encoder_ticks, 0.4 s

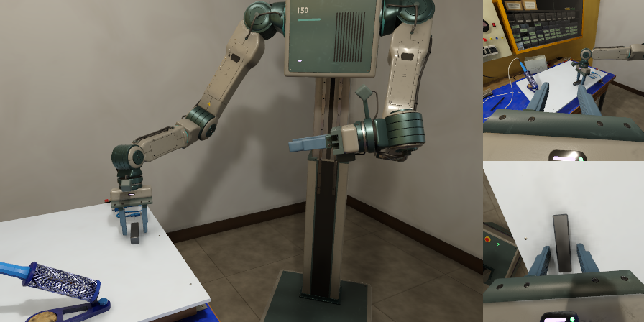R joints 16 28 70 34 -81 -42, 576 -477 16, 15 10 -98, 54 -84 -1, 46. L joints 30 -5 81 74 -89 -77, 656 -8 320, 8 -98 -19, -99 -5 -15, 50. Torso joints 929. Camera 1426 121 524, -91 -30 -29, -31 95 -1
2230,2364,2846,2431,1130,1565,46,2391,1991,2964,2885,1037,1167,50,929

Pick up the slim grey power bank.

2230,2360,2839,2422,1138,1569,46,2392,1991,2963,2885,1037,1167,50,929
